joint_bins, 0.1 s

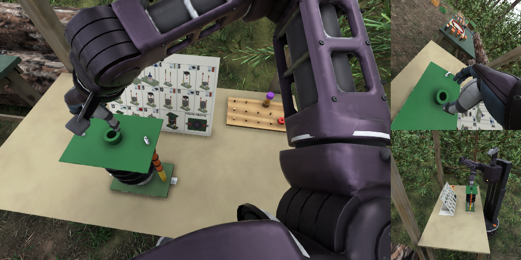R joints 112 25 -94 128 75 -64 66, 379 69 340, 2 -1 -100, 70 71 1, 54, tips 13 6 104, 20 73 106, 5 73 105, -8 33 55, -18 33 50. Torso joints 663. Base. Camera 116 -28 631, 51 -20 -84, -37 -93 0

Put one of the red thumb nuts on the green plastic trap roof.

132 128 128 127 132 129 126 173 128 128 128 128 128 128 128 128 128 128 128 128 128 128 128 128 128 128 128
